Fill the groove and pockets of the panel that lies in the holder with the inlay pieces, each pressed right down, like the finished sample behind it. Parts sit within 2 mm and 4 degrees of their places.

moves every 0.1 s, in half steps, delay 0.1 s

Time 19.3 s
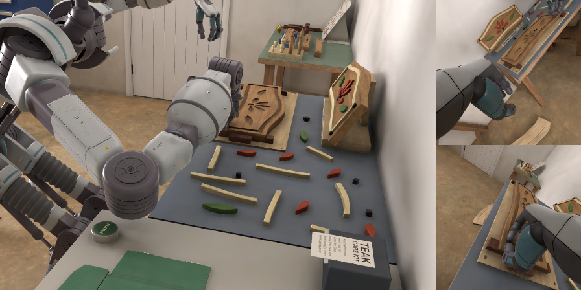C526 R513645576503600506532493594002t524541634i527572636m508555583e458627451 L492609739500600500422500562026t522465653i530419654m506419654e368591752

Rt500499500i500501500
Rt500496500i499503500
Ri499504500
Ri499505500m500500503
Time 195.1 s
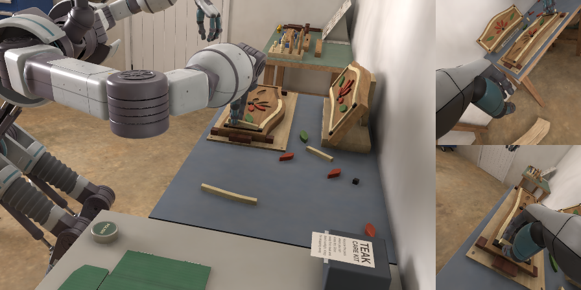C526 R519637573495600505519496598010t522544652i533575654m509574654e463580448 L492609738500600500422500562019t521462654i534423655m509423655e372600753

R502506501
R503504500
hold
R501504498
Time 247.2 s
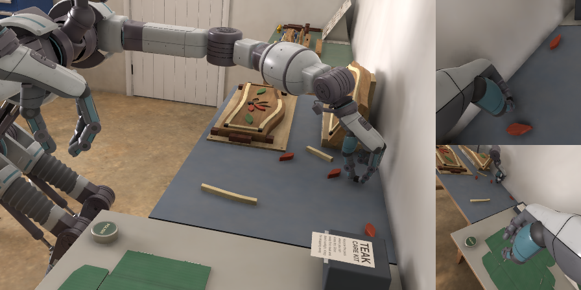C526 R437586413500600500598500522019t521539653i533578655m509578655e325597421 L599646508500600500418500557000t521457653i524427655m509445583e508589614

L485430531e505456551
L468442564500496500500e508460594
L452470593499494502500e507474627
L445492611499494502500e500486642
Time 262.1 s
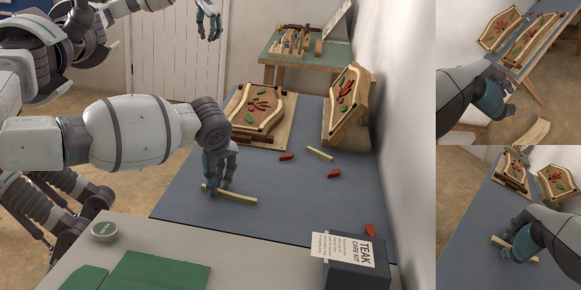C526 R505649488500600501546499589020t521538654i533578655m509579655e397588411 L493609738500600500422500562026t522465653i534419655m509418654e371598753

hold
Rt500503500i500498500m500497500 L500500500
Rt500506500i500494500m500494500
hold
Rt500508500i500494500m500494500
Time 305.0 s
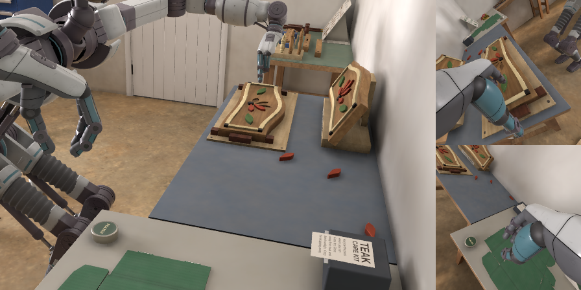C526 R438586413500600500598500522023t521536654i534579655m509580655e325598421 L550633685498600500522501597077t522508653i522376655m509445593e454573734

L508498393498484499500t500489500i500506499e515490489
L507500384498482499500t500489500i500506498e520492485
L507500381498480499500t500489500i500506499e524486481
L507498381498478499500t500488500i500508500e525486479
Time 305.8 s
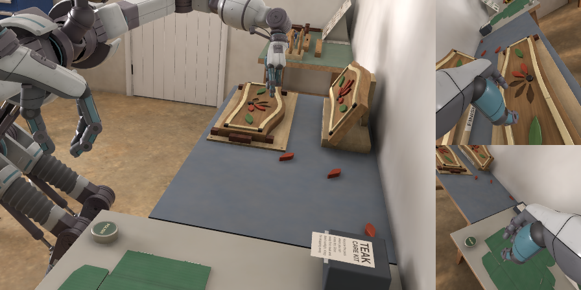C526 R438586413500600500598500522023t521536654i534579655m509580655e325598421 L553633637498600500494500600039t522481653i522397655m509445593e465566726

L507498379500474497500t499492500i500511500
L508498380498474499500t500492500i501511500
L508498380497476497500t500501500i500502500m500500499e544466443
L505500380497476497500t501496499i501506499m500500496e542462439
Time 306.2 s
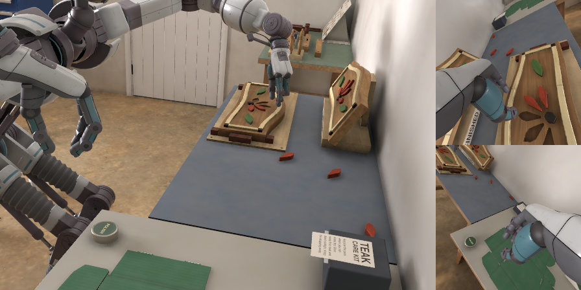C526 R438586413500600500598500522023t521536654i534579655m509580655e325598421 L555633612498600501475499597023t521472653i522411655m509445593e474563716

L505498380498474496500t500501500i500502500m500500499e544474437
L507500381500476497500t499497500i500504500m500500501
L508500380498478499500t499500500i500499500m500500502
L508500380498478499500t500495499i500504499m500500499e547480414
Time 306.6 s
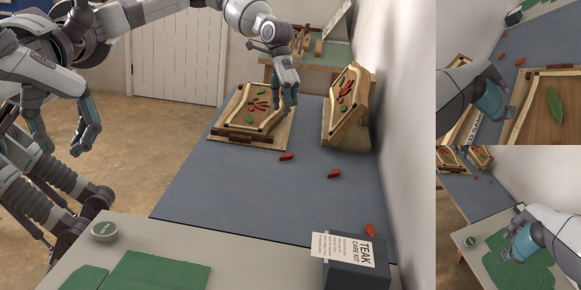C526 R438586413500600500598500522023t521536654i534579655m509580655e325598421 L556633586499600500458499591020t522470653i523415655m509446592e484556701

L507500379500478497500t500498500i500501500m500500501
L507502381498480496500i500502500m499500500
L506508389498484496500t500496500i500504500m500500497e533470400
L505520406498486499500t500501500i500500501m500500501e528480409
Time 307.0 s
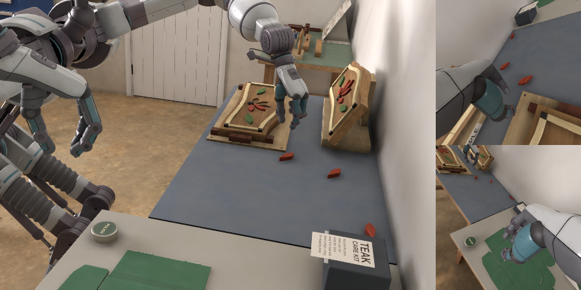C526 R438586413500600500598500522023t521536654i534579655m509580655e325598421 L558633561499600500444499583016t521468653i523416654m509446593e493550681

L504526439t500498500i500501500m500500501e520494438
L503528474500496497500t500502500i500498500
L502518494
hold
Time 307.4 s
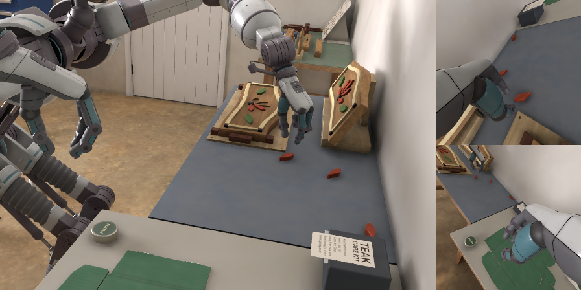C526 R438586413500600500598500522023t521536654i534579655m509580655e325598421 L558638547499600500439499579014t521466653i523418655m508446593e498548667

L500500500
hold
L500502497
L497514482
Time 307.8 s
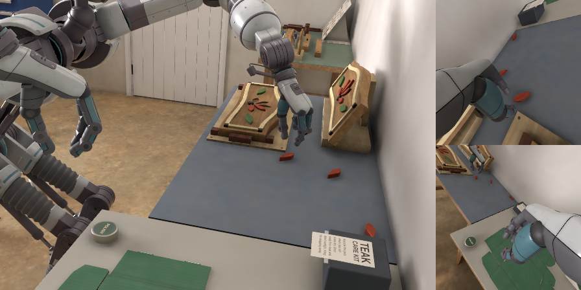C526 R438586413500600500598500522023t521536654i534579655m509580655e325598421 L558639546500600500438500579016t521468653i523417655m508446593e498548667

L495528468t500499500i500501500
L496536473500498500500
L499536486t500496500i500503500m500500497e508510481
L500532497t500501500i500499500m500500501e505508491
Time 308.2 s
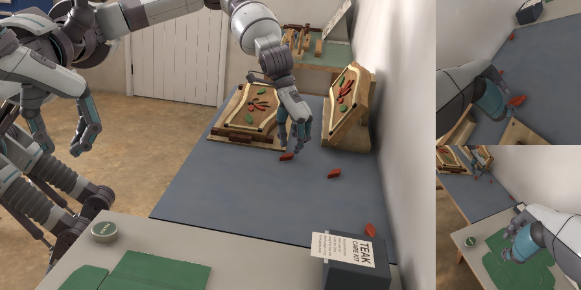C526 R438586413500600500598500522023t521536654i534579655m509580655e325598421 L558644542500600500438500578015t521467653i523417655m508446593e500551663

L500524500t500498500i500503500m500500499e504508495
L500512500t500501500i499500500m500500502e501502498
Lt500498500i500502500m500500499
Lt500500501i500499500m500500501
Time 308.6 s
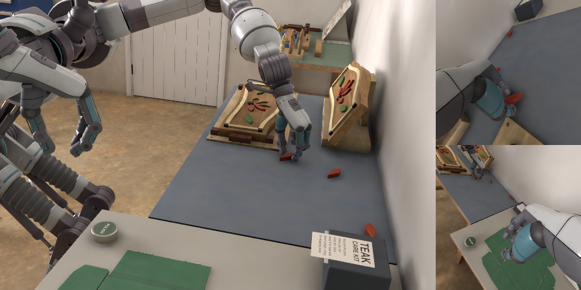C526 R438586413500600500598500522023t521536654i534579655m509580655e325598421 L558649541500600500438500578013t521466653i523419655m508446592e501552661

Li500501500
Lt500497500i501504500
Lt500495500i500504500
Lt500495500i500504500
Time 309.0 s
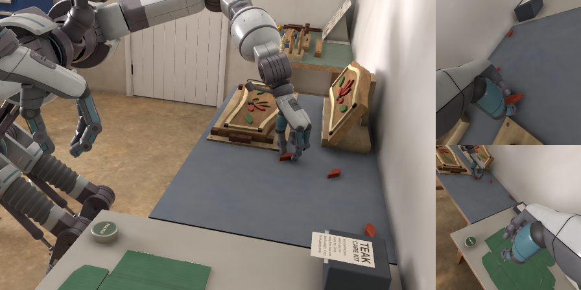C526 R438586413500600500598500522023t521536654i534579655m509580655e325598421 L558649541500600500438500578011t522464653i524421655m508446593e501552661

Lt500495500i500504500
Lt500499499i500502500
Lt500496499i500503499m500500499
Lt500494498i500504498m500500496
hold
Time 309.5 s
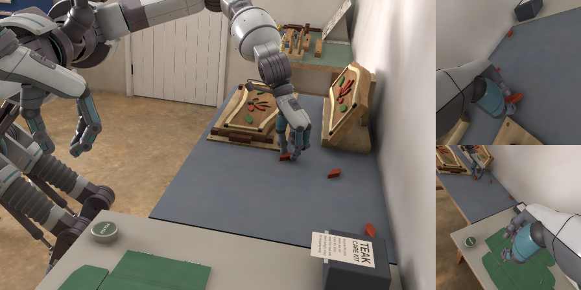C526 R438586413500600500598500522023t521536654i534579655m509580655e325598421 L558649541500600500438500578008t521463653i523423655m508446593e501552661

Lm500500496
L501500498m500500496
L501498498
Li501503500m500500496
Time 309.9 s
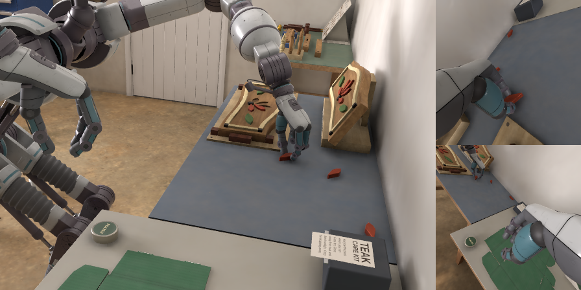C526 R438586413500600500598500522023t521536654i534579655m509580655e325598421 L558649541500600500438500578007t521461653i524423654m508445588e501552661

Lt501497500
Lm500500499
Li500504499
L500494500
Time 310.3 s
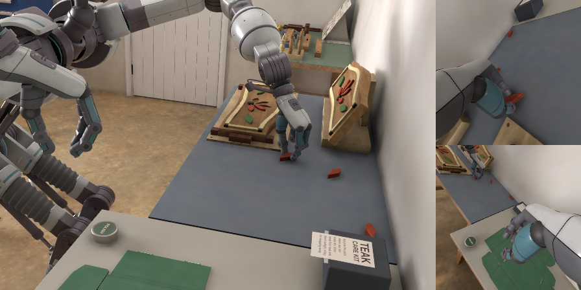C526 R438586413500600500598500522023t521536654i534579655m509580655e325598421 L558649541500600500438500578007t521461653i524423655m509445584e501552661

L500488500
L500478500
L499466502500502500500
L499444514500506500500e487480523
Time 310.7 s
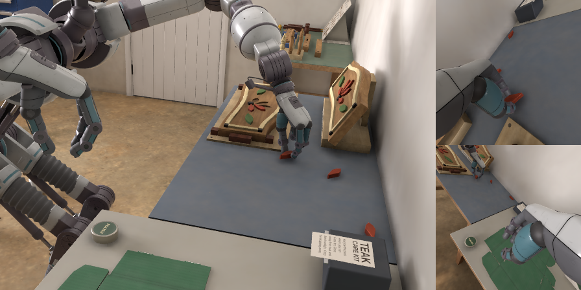C526 R438586413500600500598500522023t521536654i534579655m509580655e325598421 L558646541500600500438500578007t522461654i523423655m509445585e500551661

L496432536501510498500e480478543
L493444572503518497500e475498578
L489472602503528497500e471522605
L489494620503534497500e469544614
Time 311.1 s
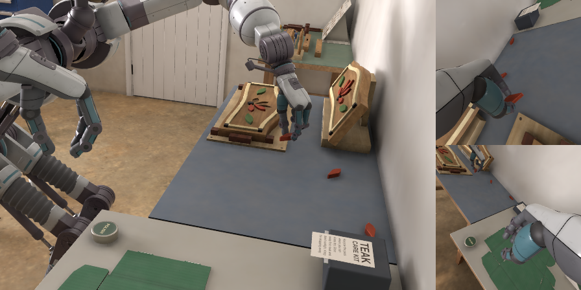C526 R438586413500600501598500522023t521536654i534579655m509580655e325598421 L557634549502600501444500583007t522461654i523423655m509445585e496548671

L488500622504536495500e464554613
L486504621502538494500e460562609
L486502621502542494500t500495499e456562601
Re505504497 L487504624502542494500i501505499e454560591
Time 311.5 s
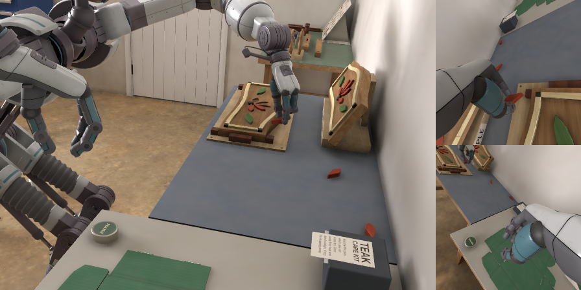C526 R438586413500600500598500522023t521536654i534579655m509580655e325598421 L554633574507600501468501595007t522461654i523423655m509445585e488558696

L487504624502540494500m500500499e450554583
L488506622501538496500t501495499e448544573
L489502620501536496500e451538563
L487508614503532497500e453534554
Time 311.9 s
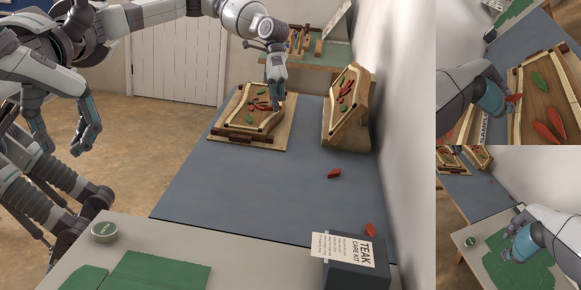C526 R438586413500600500598500522023t521536654i534579655m509580655e325598421 L552632601514599498498502600007t521461654i524423655m509445584e477569715

L490506600501526498500e460520542
L493514572502516501500
L497514539502508501500
L500512516
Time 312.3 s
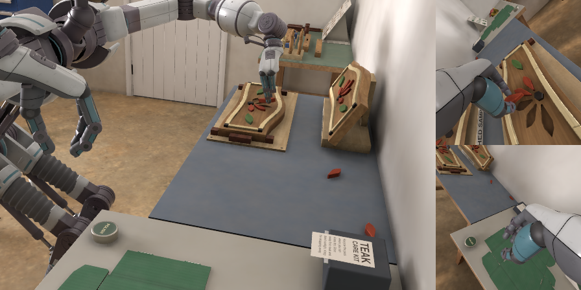C526 R438586413500600500598500522023t521536654i534579655m509580655e326599421 L550634621516599495517502598007t522461654i524423655m509445584e467575725

L501508506t500496499i500503499
Lm500500501
hold
hold
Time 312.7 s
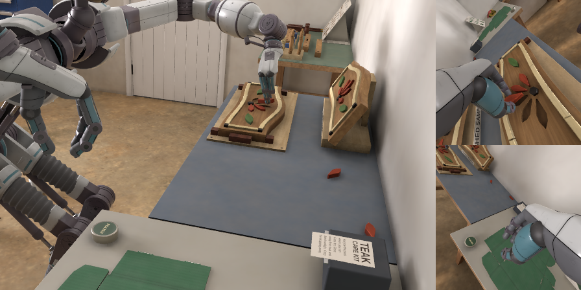C526 R438586413500600500598500522023t521536654i534579655m509580655e326599421 L549635623515599495519502598007t522461654i524423655m509445584e467576725

L500508503497500500500
L499516504
L499518504497500500500
L500510500
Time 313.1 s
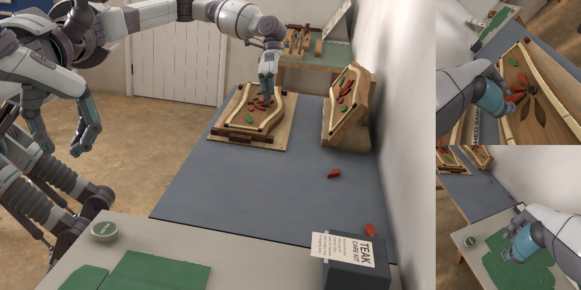C526 R438586413500600500598500522023t521536654i534579655m509580655e326599421 L549637624515599494519503598007t522461653i523423655m509445585e466577726

L497506500
L494502501
L494500501
L496500502
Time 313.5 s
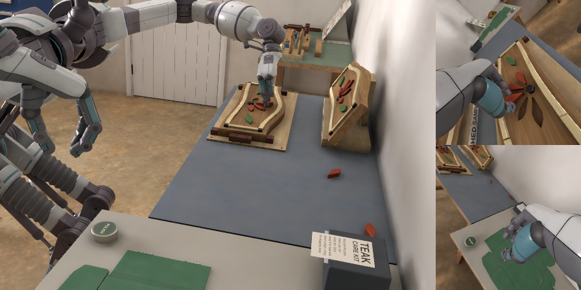C526 R438586413500600500598500522023t521536654i534579655m509580655e326599421 L549639624515599493519504598007t522461653i523423655m509445585e466578727

hold
hold
hold
Lt500498500i500502500
Lt501500500i500501500
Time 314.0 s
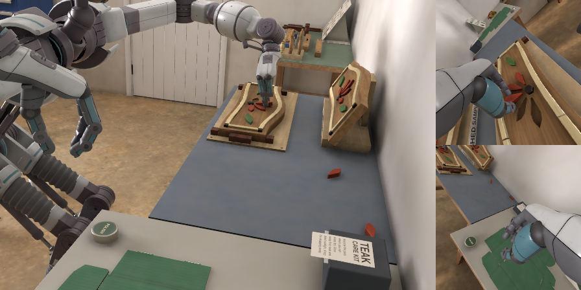C526 R438586413500600500598500522023t521536654i534579655m509580655e326599421 L548639624515599493519504598007t522461653i523423655m509445585e465578727

Lt500501500i500499500
hold
Lt500501500i500499500
Lt500501500i500498500
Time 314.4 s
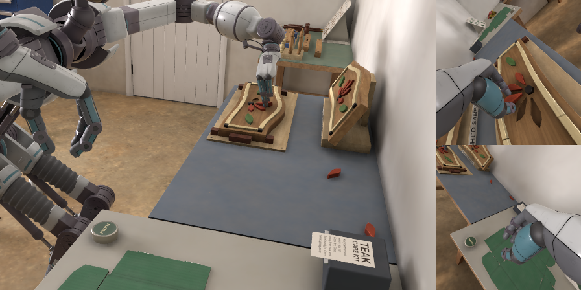C526 R438586413500600500598500522023t521536654i534579655m509580655e326599421 L548639624515599493519504598009t522462654i523421655m509445585e465578727

Lt500504500i500496500
Lm500500501
Li500498500m500501504
Lm500500506
